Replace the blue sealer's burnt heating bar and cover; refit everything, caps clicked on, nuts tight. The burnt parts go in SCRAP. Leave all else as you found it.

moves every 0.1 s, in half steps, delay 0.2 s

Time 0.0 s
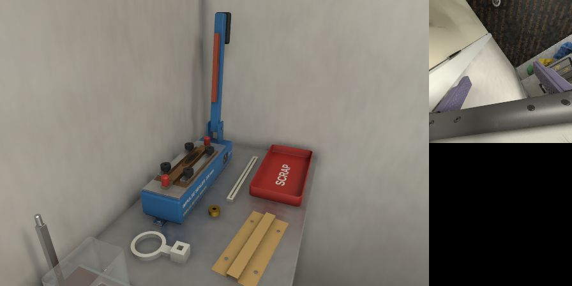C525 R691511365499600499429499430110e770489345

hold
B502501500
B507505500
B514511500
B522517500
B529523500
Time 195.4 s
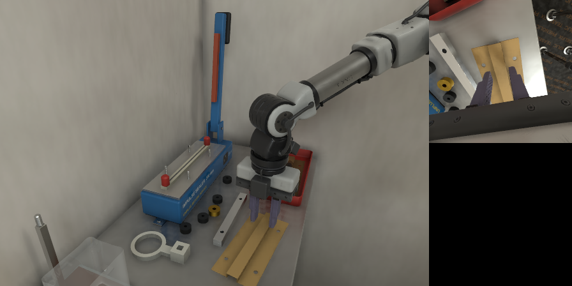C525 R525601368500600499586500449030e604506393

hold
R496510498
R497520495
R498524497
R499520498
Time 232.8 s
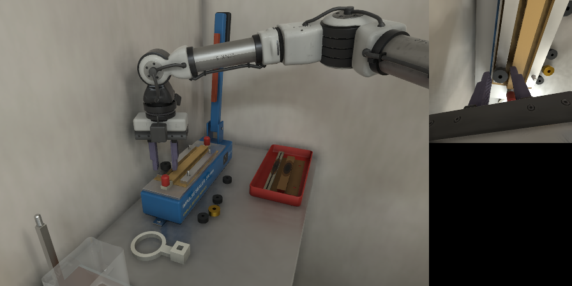C525 R471586397500600499599500516034e560513390

R501500502500530500500
R498500501500580500500
R500500500500608500500
R500500500501612502500e503498500
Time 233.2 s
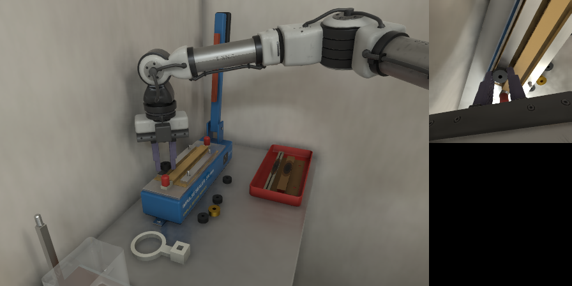C525 R472586397501600499600499506024e560512390

R500500500501612502500
R500500500501612502500
R502500499498614501500
R503500500500606500510
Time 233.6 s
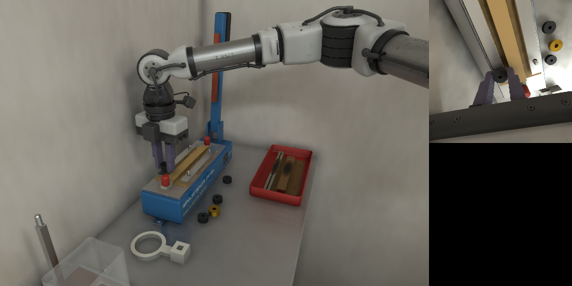C525 R471586397501600499575499434024e559511389

R503500500500574500500
hold
R502500499501472502500
R499500498500420500500
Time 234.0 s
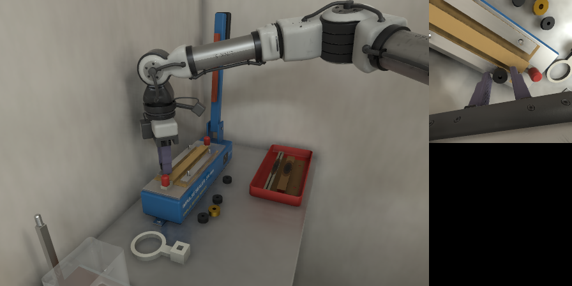C525 R472586397501600499532499405034e559509389

R499500498500392500500
R500500500500388500500
R501500502500388500500
R500500500500388500500
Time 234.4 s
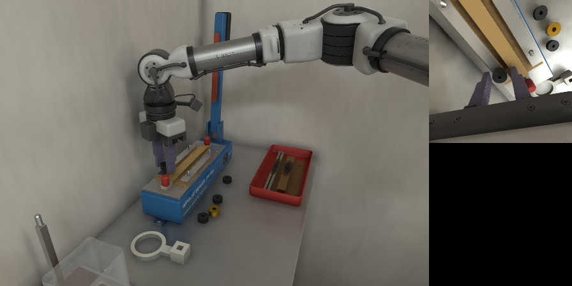C525 R472586397500600499582499443034e560511390

R499500498500388500500
R500500500500394500480
R501500502500424500500
R501500502500468500500
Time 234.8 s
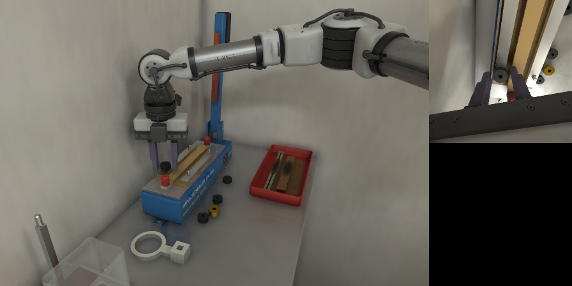C525 R471586397500600499599500516034e560513390

R500500500500530500500
R500500500500580500500
R500500500500606500500
R500500500500612500500
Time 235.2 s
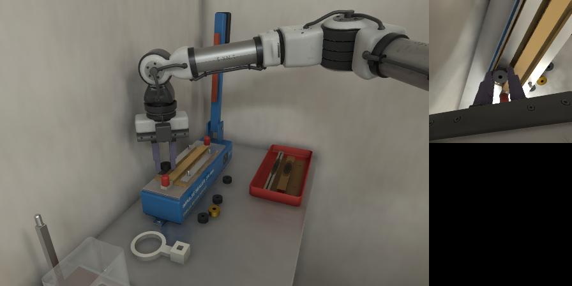C525 R471586397500600499600500506023e560513390

R500500500500612500500
R500500500500614500500
R502500499500614500500
R502500499500606500511
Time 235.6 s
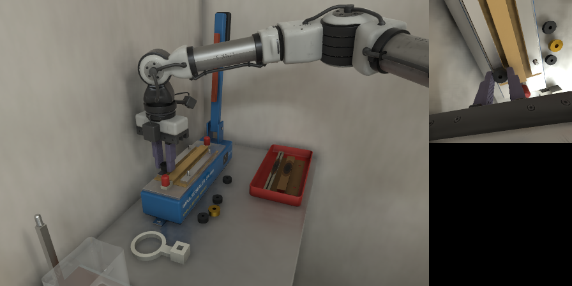C525 R471586397500600499575499434023e560511389

R502500499500574500500
hold
R502500499500470500500
R502500499500420500500
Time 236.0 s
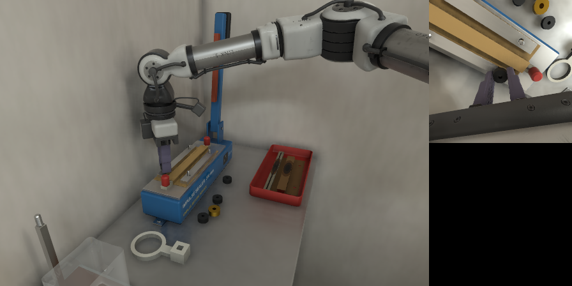C525 R471586397500600499532499405023e559509389

R500500500500392500500
R500502500500388500500
R500500500500388500500
R500500500500388500500
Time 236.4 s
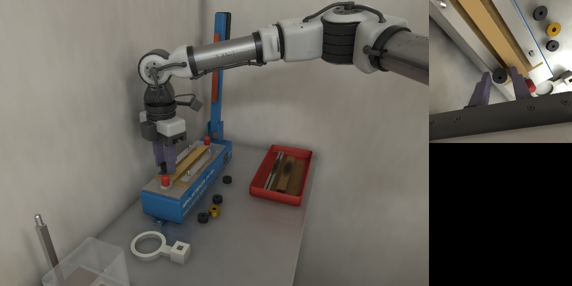C525 R471586397500600499582499443034e560511389

R500500500500388500500
R500500500500394500480
R500500500500424500500
R500500500
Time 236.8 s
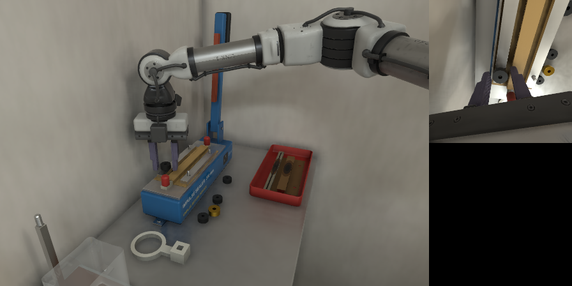C525 R471586397500600499599500516034e560513390

R500500500501530502500
R500500500501580502500
R500500500500608500500
R500500500500612500500e499494498
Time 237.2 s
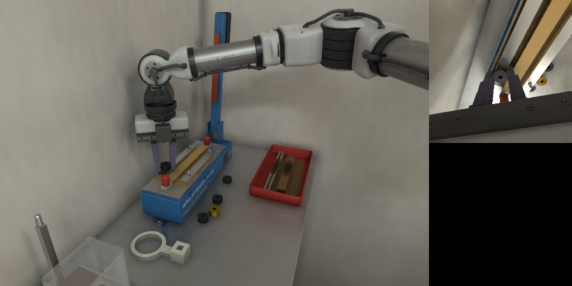C525 R471586397500600499600500506023e560512390

R500500500500612500500
R500500500500612500500
R502500499498614501500
R502500499498608501512
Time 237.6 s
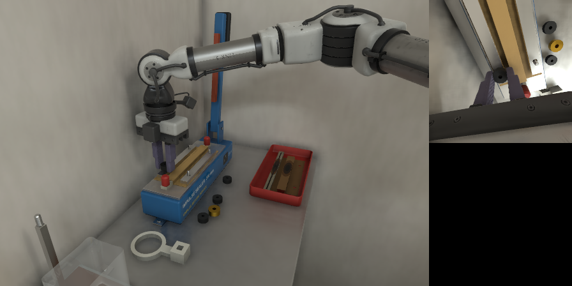C525 R471586397500600500575499434023e559511389

R502500499500576500500
R502500499500532500500
R503500498500470500500
R502498499500420500500
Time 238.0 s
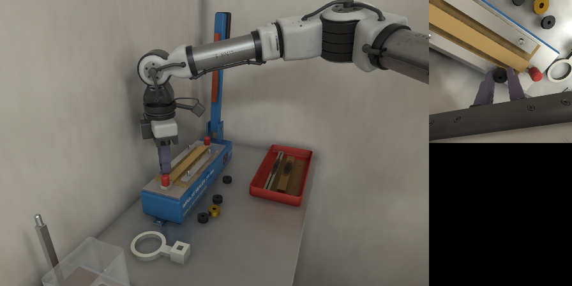C525 R471586397500600499532499405034e559509389

R500500500500392500500
R498500501500388500500
R500500500500388500500
R500500500500388500500
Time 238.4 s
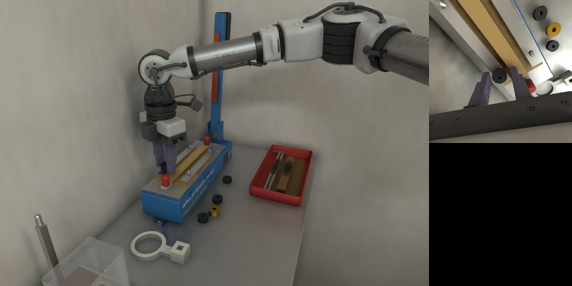C525 R472586397500600499582499443035e560511390

R500502500500386500500
R498500501500394500480
R500500500500426500500
hold
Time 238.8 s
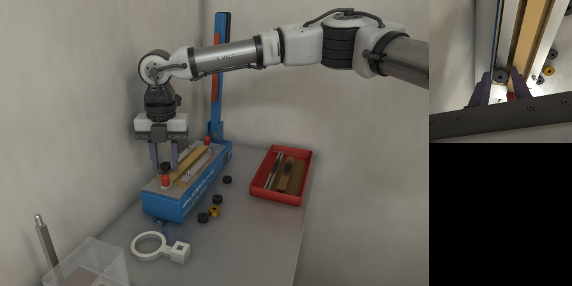C525 R471586397500600499599500516035e560513390

R500500500500528500500
R500500500500580500500
R500500500500608500500
R500500500500612500500
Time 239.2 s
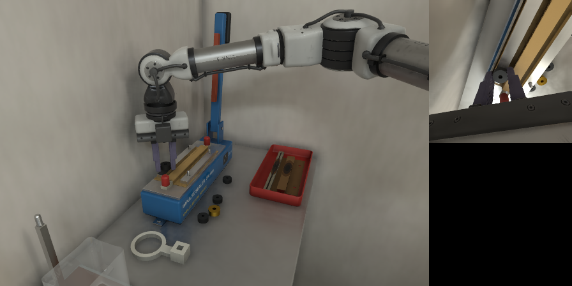C525 R471586397500600499600500506023e560513390

R500500500500612500500
R500500500500612500500e499494498
R502500499500612500500
R502500499500606500512
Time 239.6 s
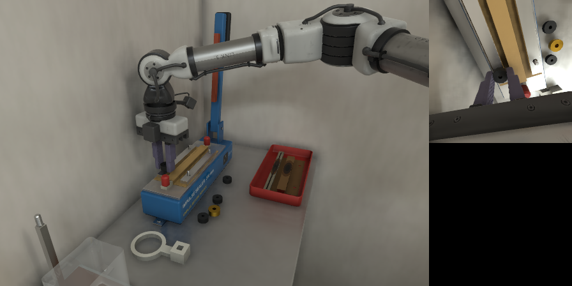C525 R471586397500600499575499434023e559511389

R502500499500576500500
R502500499500540500500
R503500498500514500500
hold
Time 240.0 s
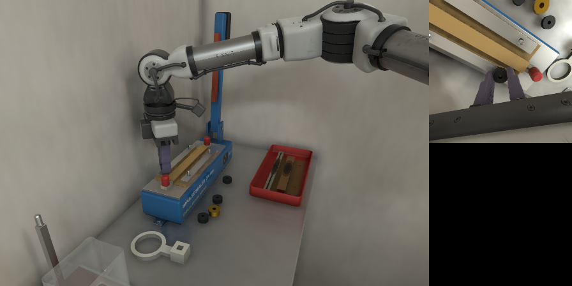C525 R471586397500600499530499405031e559509389

R500500500
hold
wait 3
R500500500500456500500
R500500500500414500500
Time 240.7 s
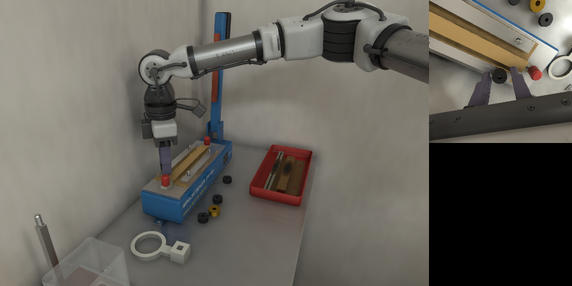C525 R472586397500600499529499404035e560509389

R500500500500390500500
R500500500502388499500
R500500500502386499500
R500500500500388500500
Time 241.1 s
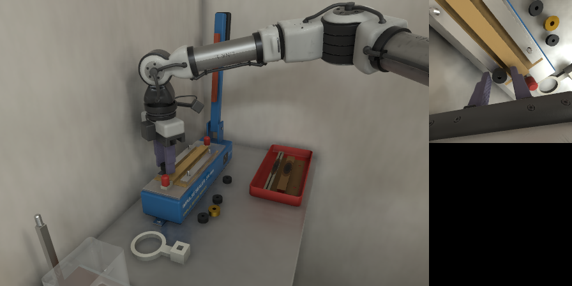C525 R471586397500600499576499435035e560511390

R500500503500388500500
R500500500500394500479
R500500500500424500500
R500500500500468500500
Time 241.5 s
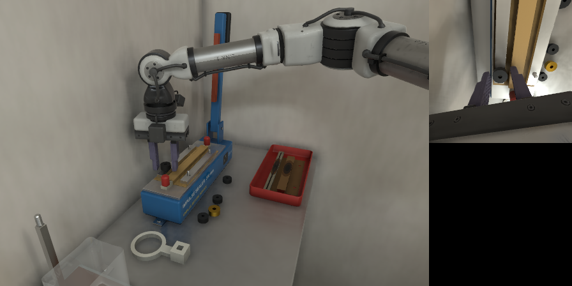C525 R471586397500600499600500507035e560513390

R501500502500530500500
R500500500500580500500
R500500500500608500500
R500500500500612500500
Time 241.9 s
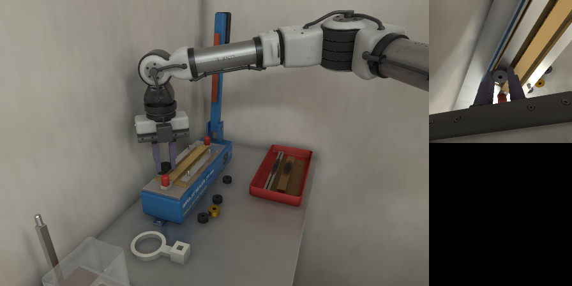C525 R472586397500600499599500515023e560513390

R500500500500612500500
R500500500500612500500
R502500499500614500500e500496500
R502500499500608500512
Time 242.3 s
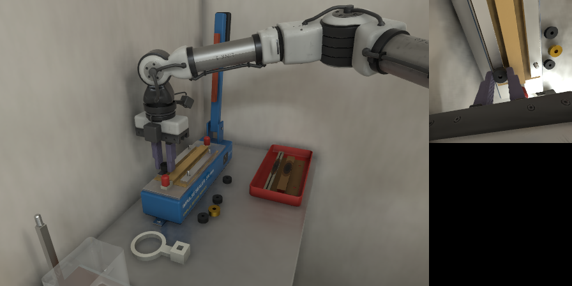C525 R471586397500600499581499442023e559510389

R502500499500576500500
R502500499500532500500
R503500498500470500500
R502500499500420500500
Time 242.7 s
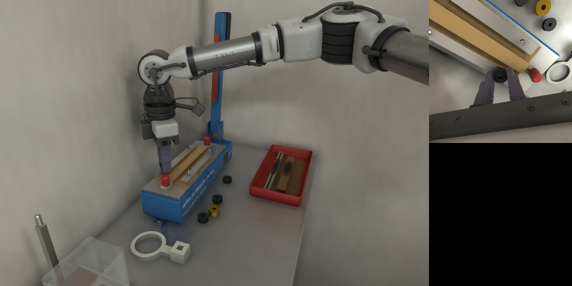C525 R471586397500600499532499405024e559510389

R500500500500392500500
R498500501500386500500
R500500500502388499500
R500500500502388499500
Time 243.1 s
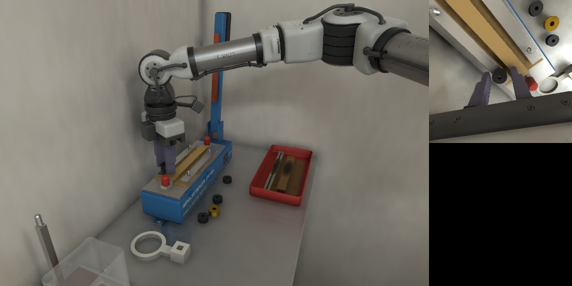C525 R471586397500600499576499435035e560512390

R500500500500388500500
R500500500500394500479
R500500500500424500500
R500500500500468500500
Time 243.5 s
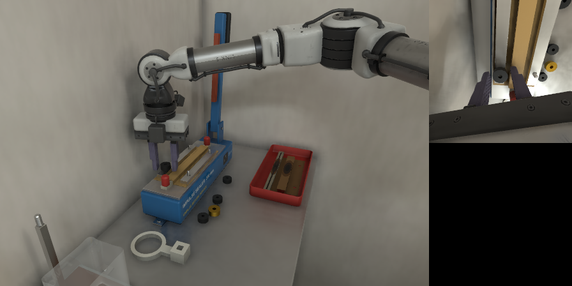C525 R471586397500600499600500507035e560514390

R500500500500530500500
R500500500500580500500
R500500500500606500500
R500500500500612500500
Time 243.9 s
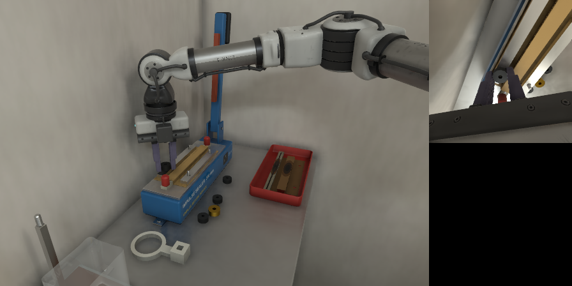C525 R472586397500600499599500515023e560513390

R500500500500614500500
R500500500500614500500
R502500499501612502500
R502500499501606502511
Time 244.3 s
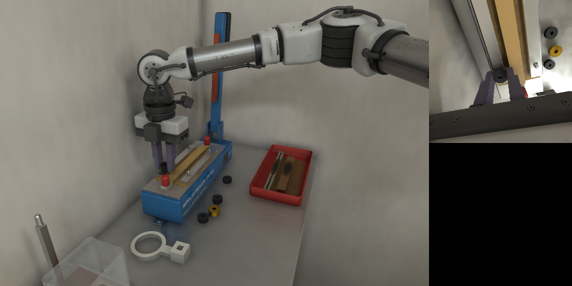C525 R471586397501600499581499441023e559511389

R502500499500574500500
hold
R502500499500470500500
R503500498500420500500
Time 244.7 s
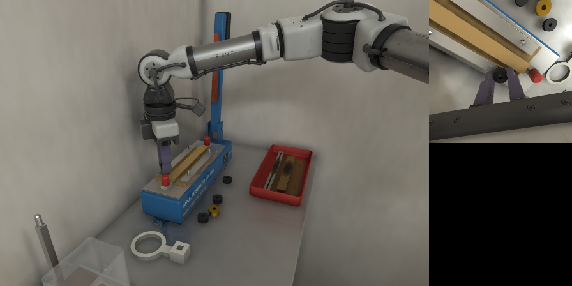C525 R471586397500600499532499405023e559509389

R502500499500392500500
R500500500499388498500
R498500501499388498500
R498500501500388500500
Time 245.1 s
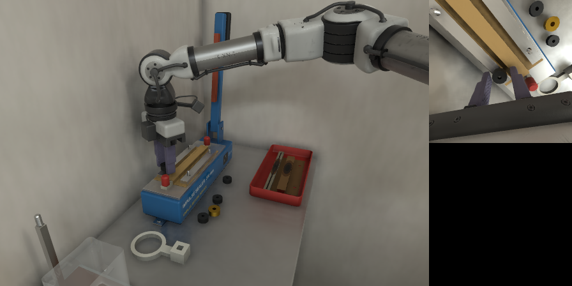C525 R472586397500600499576500435034e560511390

R500500500501388502500
R500500500500394500480
R500500500500424500500
R500500500500468500500
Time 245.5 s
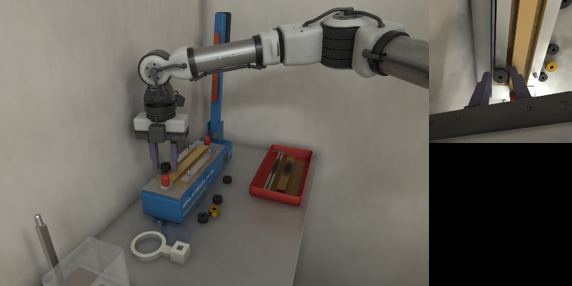C525 R471586397500600499600500507034e560513390

R500500500500530500500
R500500500500580500500e500500500
R500500500500606500500
R500500500500612500500
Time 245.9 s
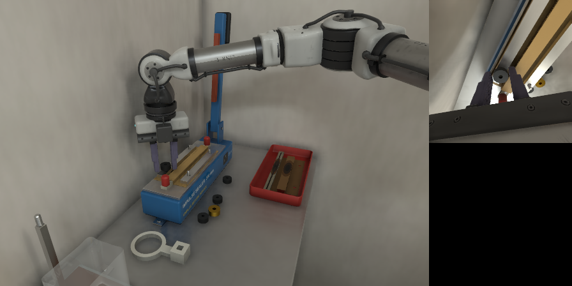C525 R472586397500600499599500515024e560513390

R500500500500612500500
R500500500500612500500
R502500499500612500500
R502500499500608500511
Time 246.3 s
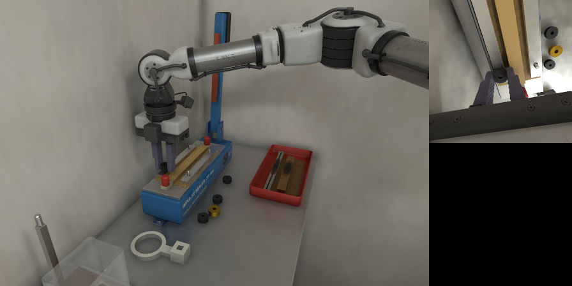C525 R471586397500600499581499442023e560511390

R502500499500576500500
R502500499500532500500
R502500499500470500500
R500500500500420500500
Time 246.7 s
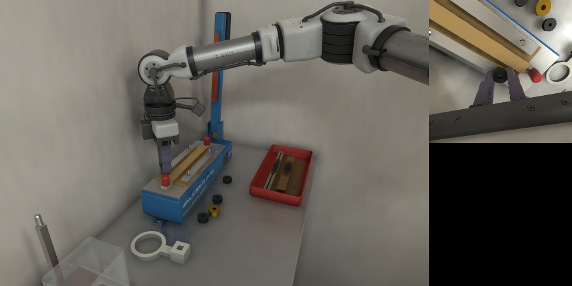C525 R471586397500600499532499405028e559510389

R500502500500392500500
R500500500500388500500
R500500500502388499500
R500500500502388499500
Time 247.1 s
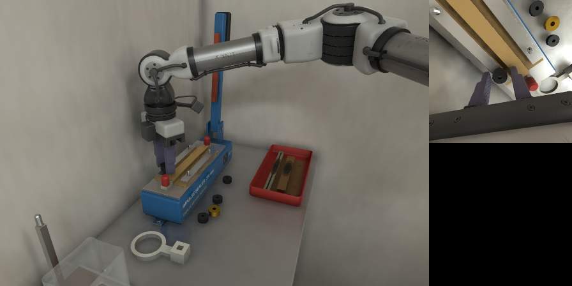C525 R471586397500600499576499435034e560512390

R500500500500388500500
R500500500500394500480
R500500500500424500500
R500500500500468500500
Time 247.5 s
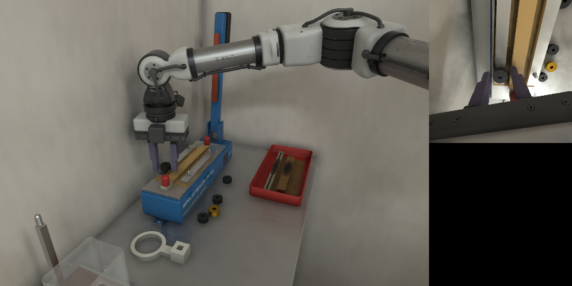C525 R471586397500600499600500507034e560513390

R500500500500530500500
R500500500500580500500
R500500500500606500500
R500500500500612500500
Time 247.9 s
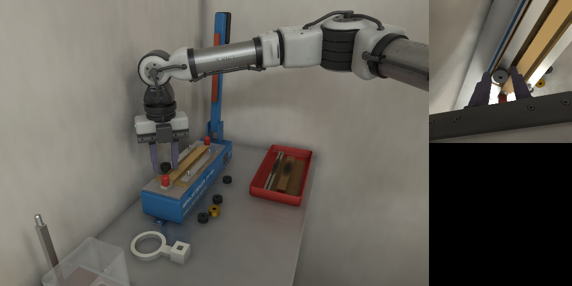C525 R471586397500600499599500515034e560513390

R500500500500612500500
R500500500500612500500e502494499
R502500499500612500500
R502500499500608500510
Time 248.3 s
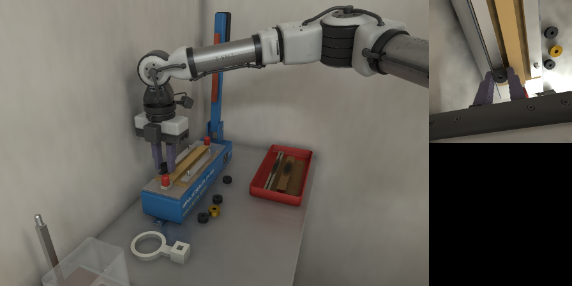C525 R471586397501600499581499442024e559511389

R502500499500576500500
R502500499500540500500
hold
hold
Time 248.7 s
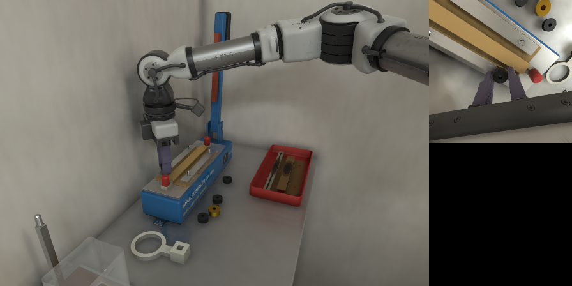C525 R471586397501600499532499405034e559510389

hold
hold
hold
R500500500500458500500
R500500500500414500500
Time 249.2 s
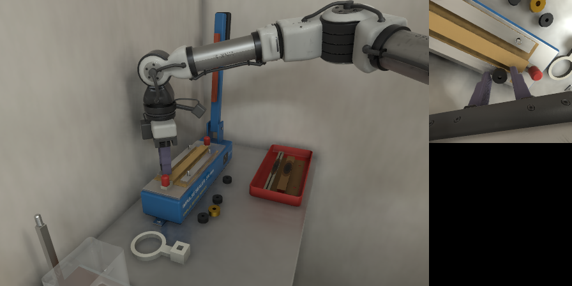C525 R471586397501600499529499404034e559510389

R500500500500390500500
R500500500500388500500
R500500500500386500500
R500500500500386500500
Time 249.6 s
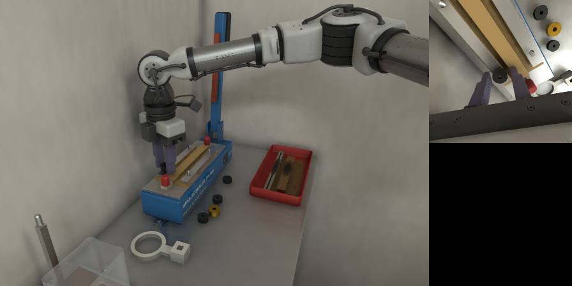C525 R471586397500600499582499443034e560512390

R500500500500388500500
R500500500500394500480
R500500500500426500500
hold
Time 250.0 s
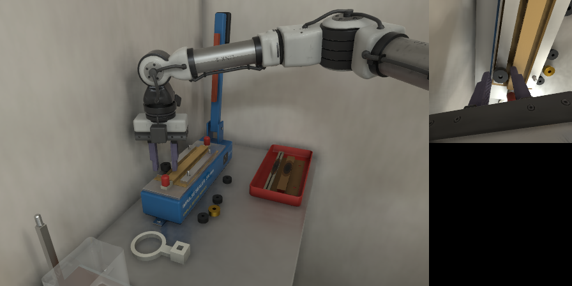C525 R471586397500600499599500516034e560514390

R500500500500524500500
R500500500500568500500
R500500500500592500500
R500500500501598502500
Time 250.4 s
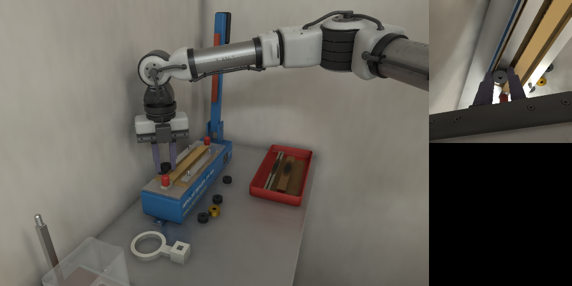C525 R472586397501600499600499510023e560513390

R500500500501598502500
R500500500500592500500
R502500499498560501500
R502500499498526501500
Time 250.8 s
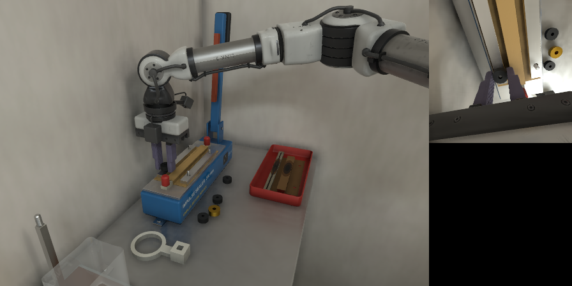C525 R471586397501600499584499446023e559511389

hold
R502500499500500500500
hold
R502500499500516500500
R502500499500548500500
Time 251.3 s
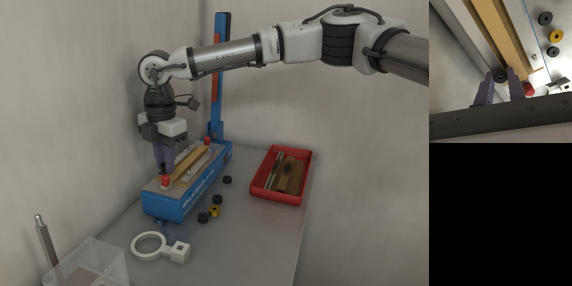C525 R471586397500600499577499436023e560511389

R502500499500574500500e503500500
R502500499500584500500
R502500499500568500500
R502500499500536500500
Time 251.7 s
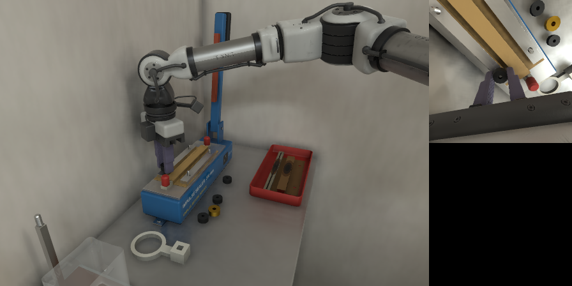C525 R471586397500600499550499414023e559511389

hold
hold
R500500497500500500512
hold
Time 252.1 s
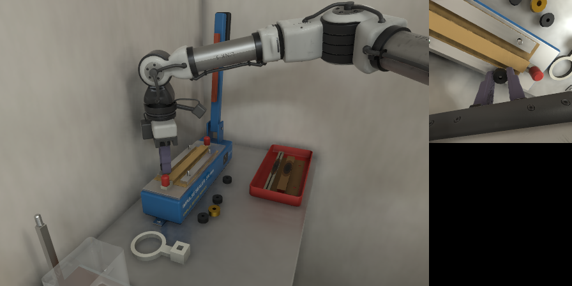C525 R471586397500600499529499404023e560510389

hold
hold
hold
hold
R500500500500494500500
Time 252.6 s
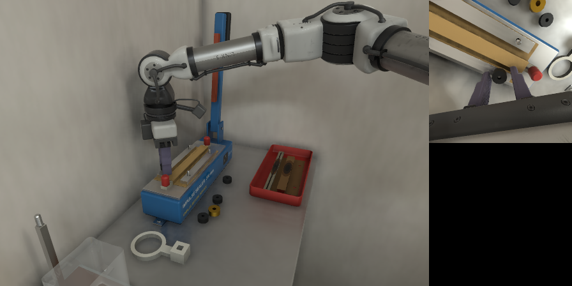C525 R472586397500600499529499404035e560510389

R500498500500456500500
R500500500500416500500
R500500500500392500500
R500500500500396500500
R501500502500430500500
